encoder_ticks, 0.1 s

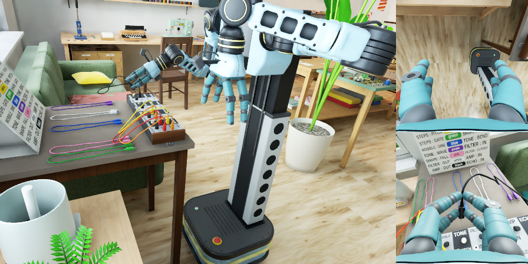R joints -17 23 -15 140 -14 -68 133, 462 -224 181, 84 -10 -54, -19 -98 -11, 0, tips 19 -7 132, 19 9 132, -19 10 130, -19 -12 130. L joints 90 88 -77 123 -83 101 -55, 368 362 291, 0 0 -100, 0 -100 0, 112, tips 19 66 131, 19 -66 131, -19 -66 131, -19 66 131. Torso joints 758. Base. Camera 699 867 525, -42 -79 -46, -90 43 8
1858,2309,1883,3636,1889,1278,3564,0,19,-7,132,19,9,132,-19,10,130,-19,-12,130,3074,3053,1166,3442,1104,3193,1421,112,19,66,131,19,-66,131,-19,-66,131,-19,66,131,758,0,0,2048

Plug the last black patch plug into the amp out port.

1596,2465,2065,3663,1978,1677,3569,0,19,17,118,19,-25,109,-19,-18,114,-19,17,113,3074,3052,1166,3442,1102,3193,1421,112,19,66,131,19,-66,131,-19,-66,131,-19,66,131,758,0,0,2048
